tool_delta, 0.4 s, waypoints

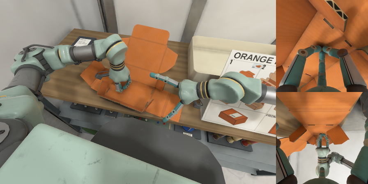R 106 441 294, -72 62 32, -63 -39 -67, 142, tips 0 -109 127, 94 54 129, -95 55 129. L -84 506 376, 0 100 0, -73 0 68, 6, tips 0 11 146, 9 -5 147, -10 -6 146. Base. Head 19 55. Camera 1364, 0 82 57, 100 0 0

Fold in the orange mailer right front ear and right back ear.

R495493541497495500500t500500500i501501499m500500500 L501500513500501500511t500505503i503493502m496496502 B500500500
